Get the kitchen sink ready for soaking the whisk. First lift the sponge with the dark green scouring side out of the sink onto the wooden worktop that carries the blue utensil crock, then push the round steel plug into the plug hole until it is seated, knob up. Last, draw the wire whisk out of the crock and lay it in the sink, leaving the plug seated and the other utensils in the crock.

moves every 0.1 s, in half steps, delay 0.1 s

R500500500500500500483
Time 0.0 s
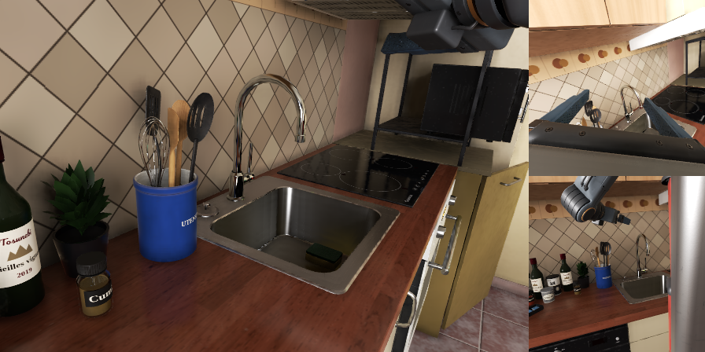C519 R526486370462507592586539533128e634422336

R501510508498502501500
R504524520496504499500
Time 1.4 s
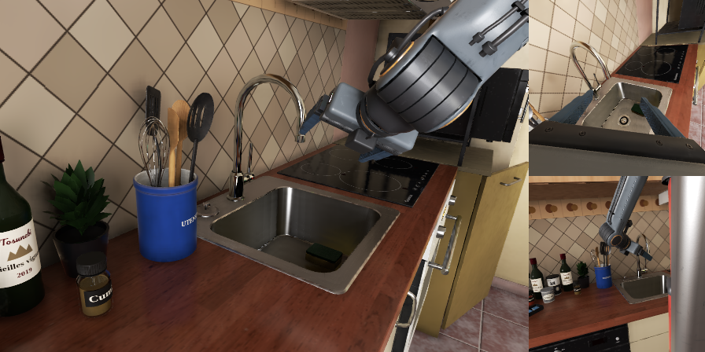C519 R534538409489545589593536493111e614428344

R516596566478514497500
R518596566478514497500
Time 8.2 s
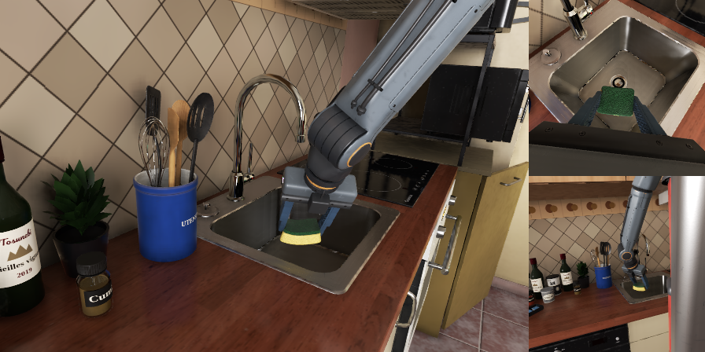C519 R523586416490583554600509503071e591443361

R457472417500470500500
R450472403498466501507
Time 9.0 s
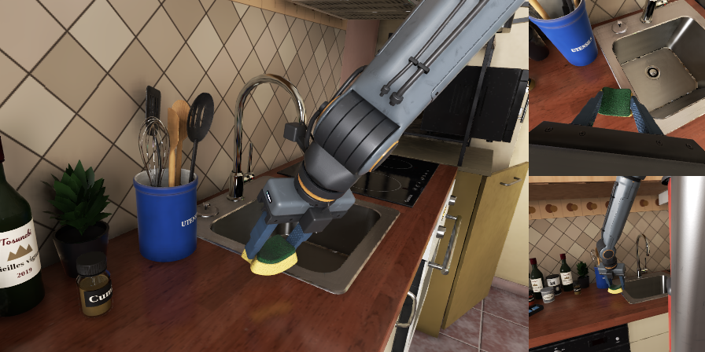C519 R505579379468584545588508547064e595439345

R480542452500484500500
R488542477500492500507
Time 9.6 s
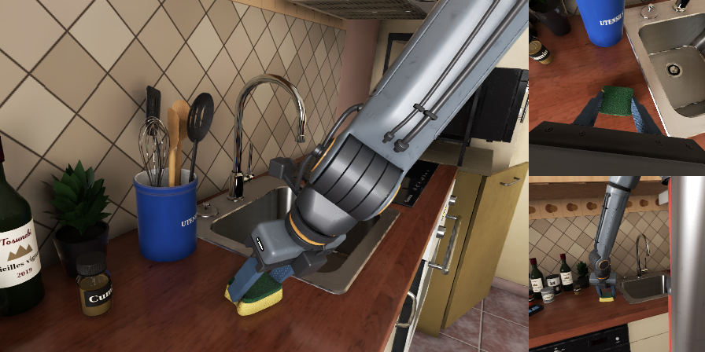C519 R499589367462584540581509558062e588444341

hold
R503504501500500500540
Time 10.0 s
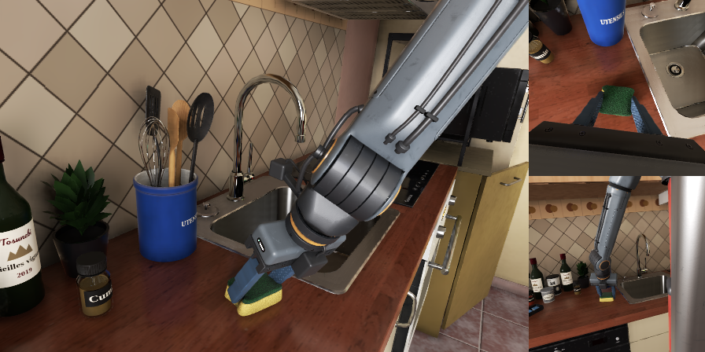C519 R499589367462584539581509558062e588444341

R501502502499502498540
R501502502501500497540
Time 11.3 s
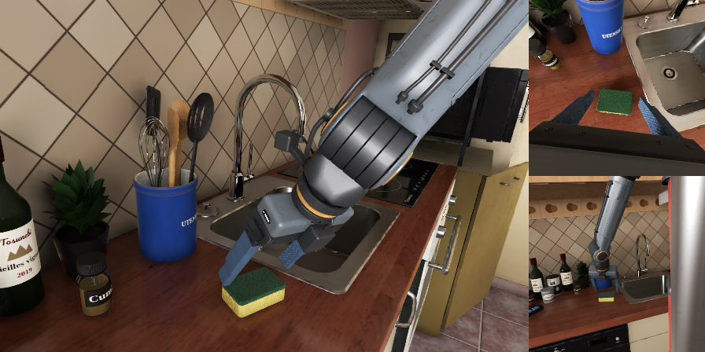C519 R501577367462584540581509558105e595439341

R486472572500492500500
R477486594500490500460
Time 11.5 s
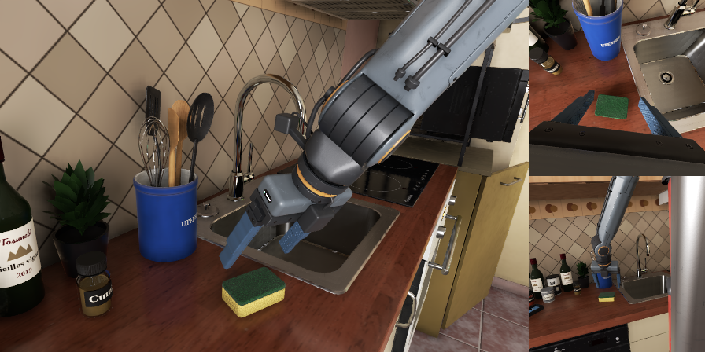C519 R500573372461584539580509560105e598436343

R471500609501490502460
R469508610501490502460
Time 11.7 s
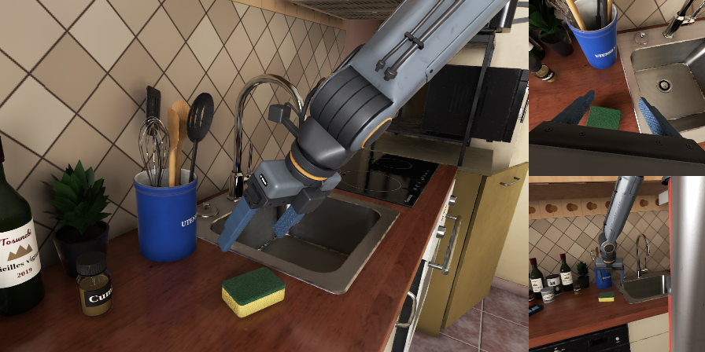C519 R497572383460584538577509563105e598436348

R470514611501488502500
R467514610503488501500
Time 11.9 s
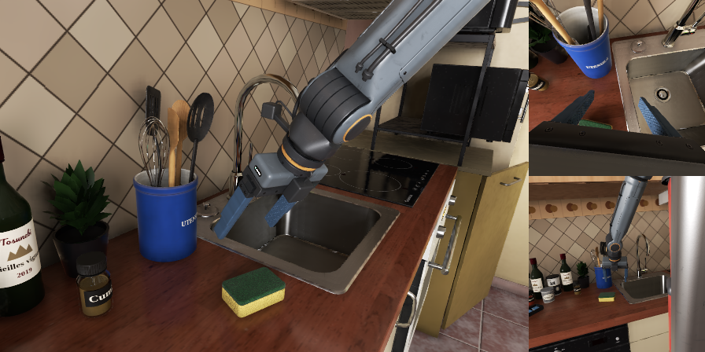C519 R494574394458583536575509566097e596438353

R465514609502490499460
R462514608502490499479
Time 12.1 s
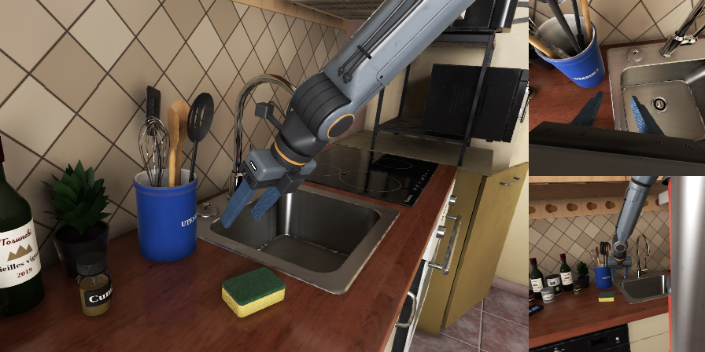C519 R491575406457583535572509569055e594441360

R458514607504492499500
R453512605505492496500
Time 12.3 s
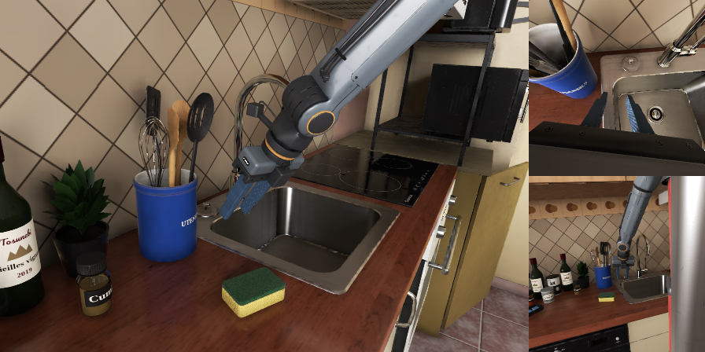C519 R487577417456583533570508571044e591444366

R444506597504494494500
R441500587504494492500
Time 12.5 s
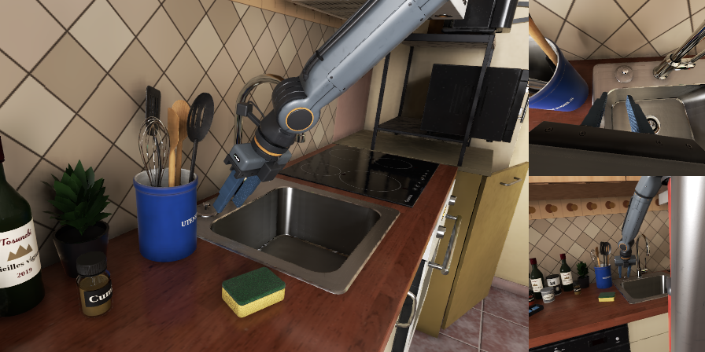C519 R482578428457584534568506573044e587449371

R448496564506496492500
R461494541
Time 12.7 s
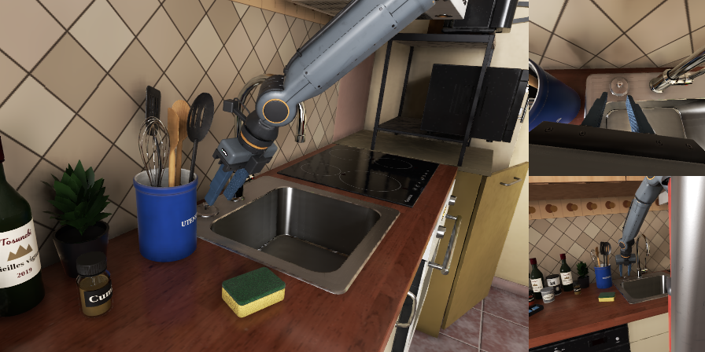C519 R476578436459585534567503574044e583455376

R479494518504500499500
R492498507502500499500
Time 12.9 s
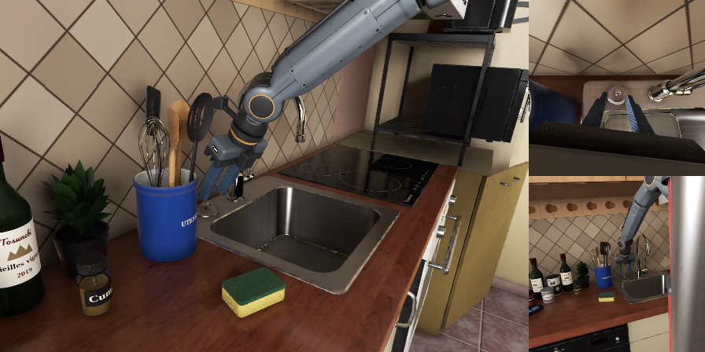C519 R472578439460585535567501575044e581458378

hold
hold
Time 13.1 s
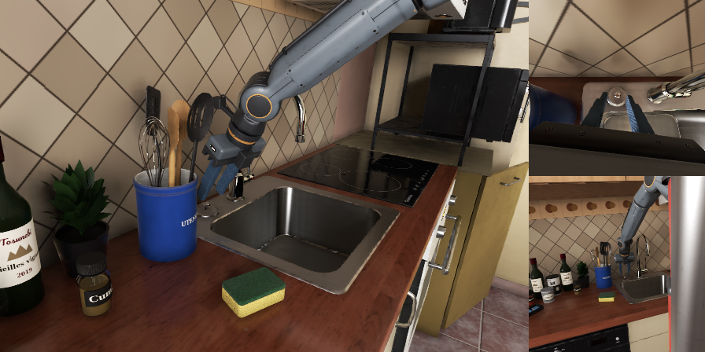C519 R472577440461585535567500575044e580459378

R497512505500500500497
R492526513
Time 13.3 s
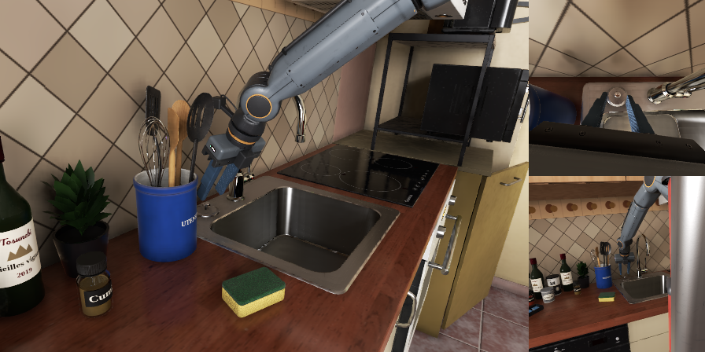C519 R472578440460585535567500575044e580459378

R488540521
R486542522
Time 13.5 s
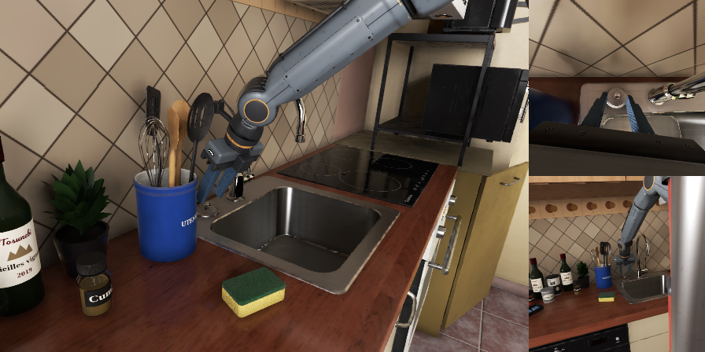C519 R471581442461585535567500575042e579461379

R489540516
R491528510
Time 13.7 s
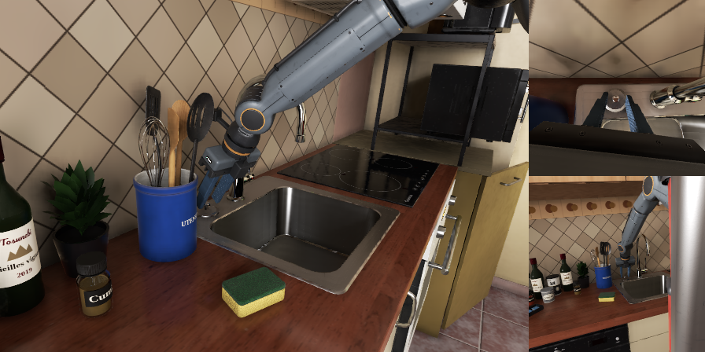C519 R469586444461585535567500575041e576465381

R495514504
hold
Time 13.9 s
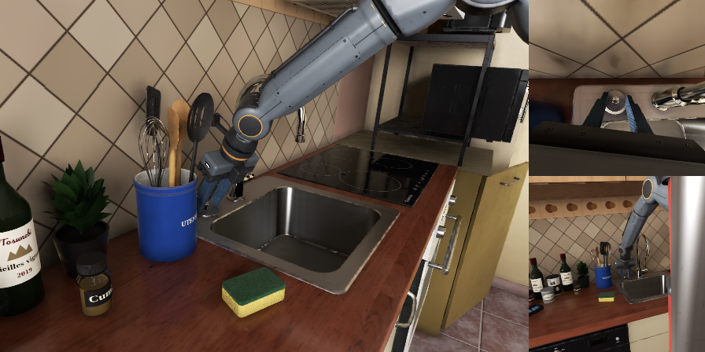C519 R468588445461585535567500575041e575468382

hold
R500506500500500500460
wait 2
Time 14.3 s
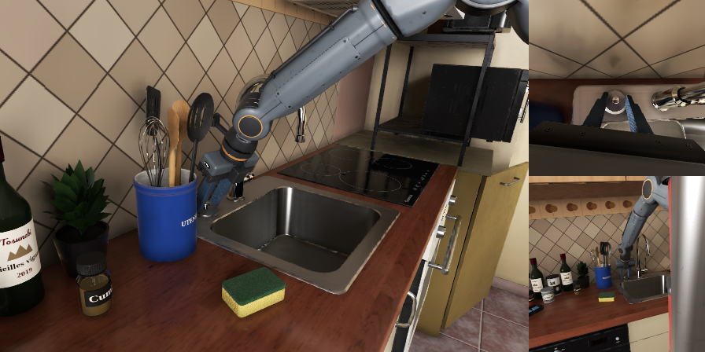C519 R468588445460585535567500575041e575468382

hold
hold
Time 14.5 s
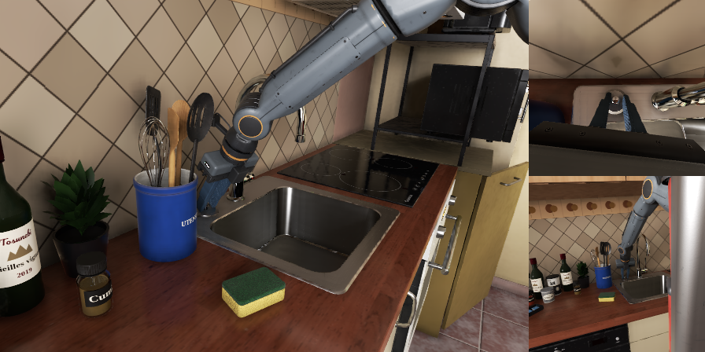C519 R468588445460585535567500575019e575468382

hold
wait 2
R502490499
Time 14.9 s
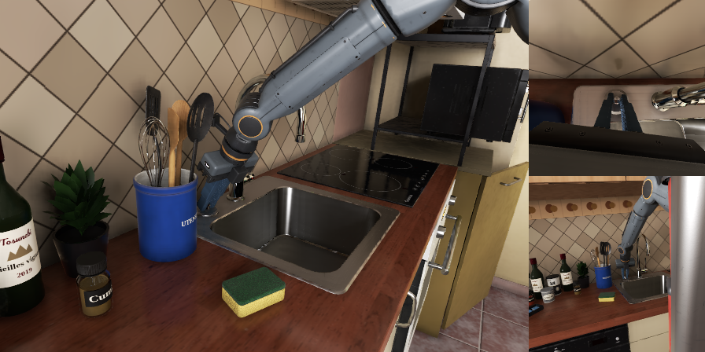C519 R468588445460585535567500575018e575468382

R504472499500502500500
R516456497500506500500
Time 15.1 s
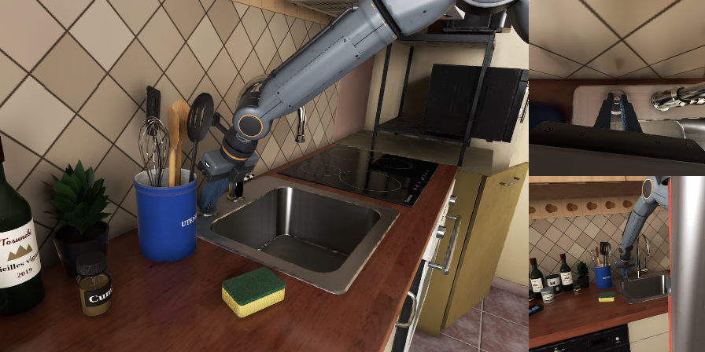C519 R468586445461585535567500574018e575468382

R533456491500512500500
R556470485500522500500
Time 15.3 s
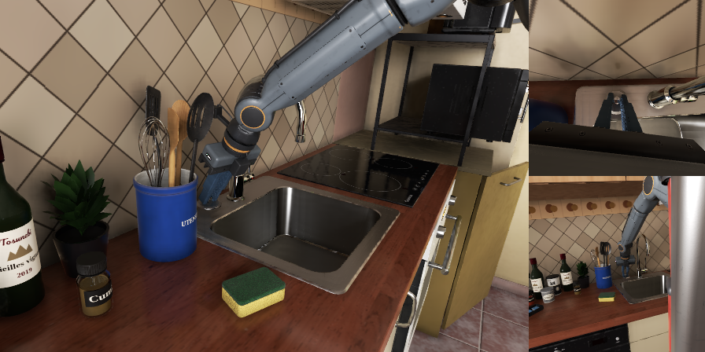C519 R471582444462585536569500573018e577465381

R572488482499530498500
R583510483499536498500
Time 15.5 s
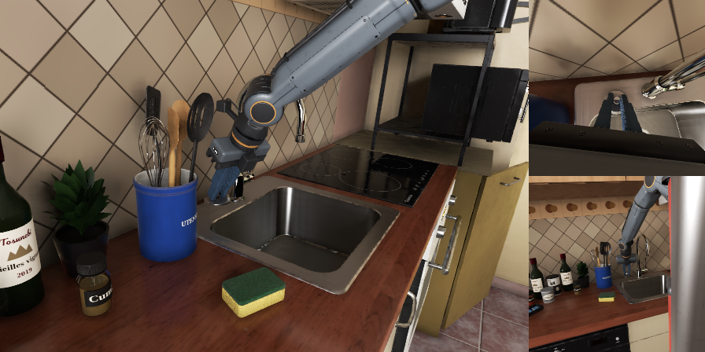C519 R477579442464585540575500566018e580460379

R583526485499538498500
R574544488501540497500
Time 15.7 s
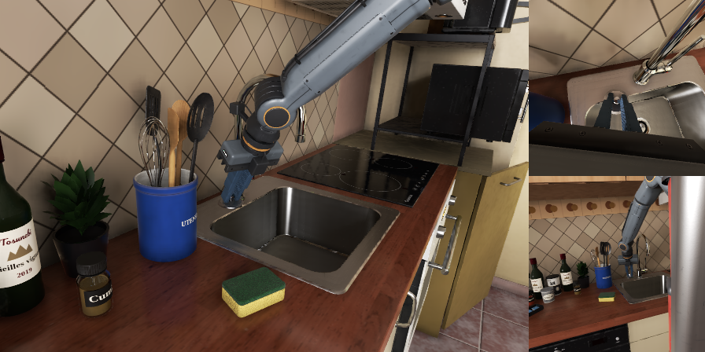C519 R486581441470585544583500556018e582456376

R564556495501540497500
R556572502499540498500
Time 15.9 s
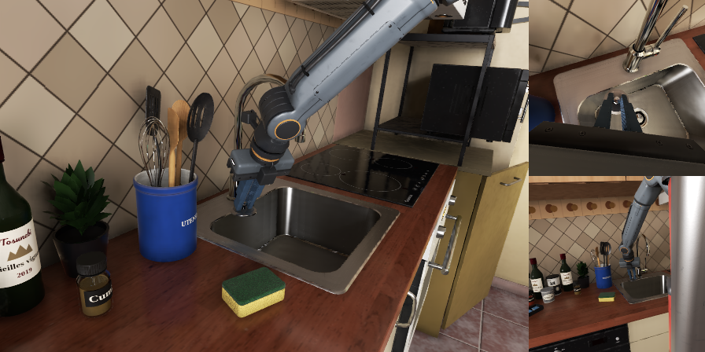C519 R493586439477585548590500544018e582455375

R547580507500540500500
R537586511500538500500
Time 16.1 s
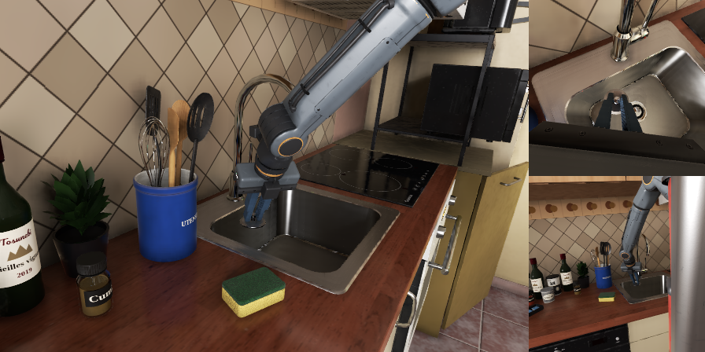C519 R499593440484585550595500530018e580458375

R532582513502534499500
R525566511500528500500
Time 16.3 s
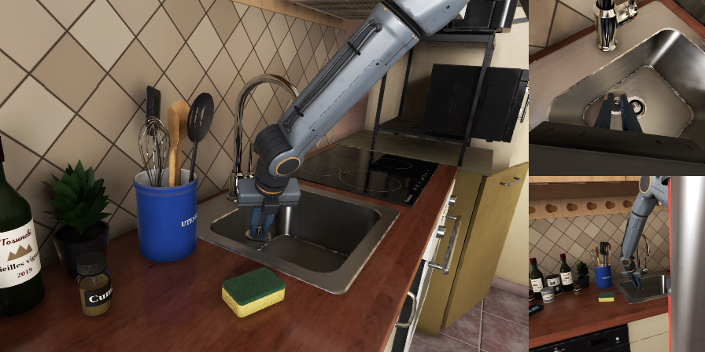C519 R502602441491585552598500517018e576463377

R515546508501518502500
R508522504501510502500
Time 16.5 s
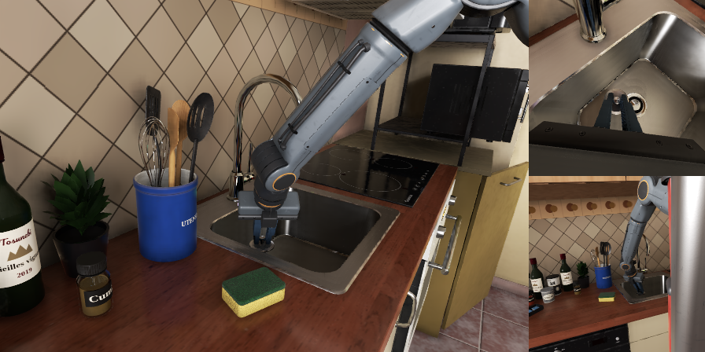C519 R504609442496585552600500508018e572469378

R503508501
hold
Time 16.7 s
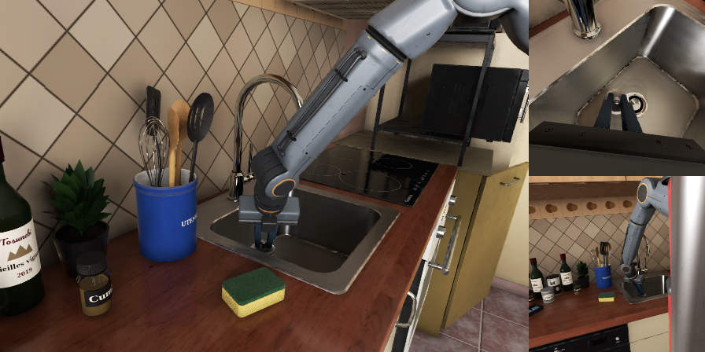C519 R505611443497585553600500505018e571471379

hold
R513506502
R527514506
